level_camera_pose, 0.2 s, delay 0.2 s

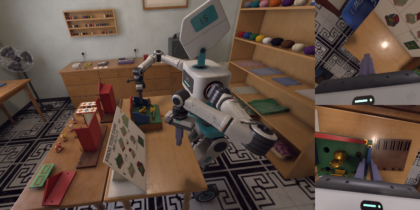R -165 633 1079, 0 100 0, -10 0 100, 18. L 83 565 537, 0 100 0, -85 0 53, 0. Base. Camera 759, -2 53 85, 100 5 0
R459658520500600500490500600018 L521641384500600500415500553000 B500500500

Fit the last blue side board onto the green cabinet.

R459642520
